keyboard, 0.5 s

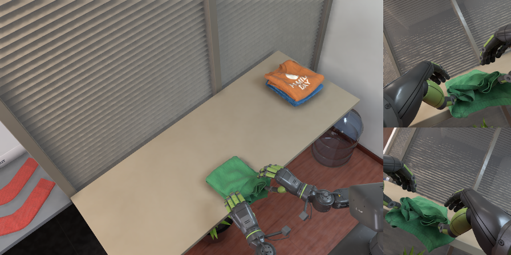R 138 1235 653, -74 59 34, -40 -78 49, 44, tips 14 18 124, 21 77 125, 4 77 125, -13 77 122, -27 79 109. L 37 1233 578, -21 58 79, 39 79 -48, 44, tips 15 -18 125, 21 -76 125, 4 -76 125, -13 -77 122, -28 -79 110. Base. Camera 1290, -9 79 60, 99 12 0

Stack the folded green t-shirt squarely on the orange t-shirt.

R> d7 f1 s8 i1 j1 z14 thumb 0 -5 0 index 0 6 0 middle 0 6 0 ring 0 6 0 little 0 6 0 L> d6 f1 s8 i1 j1 z14 thumb 0 5 0 index 0 -6 0 middle 0 -6 0 ring 0 -6 0 little 0 -4 0
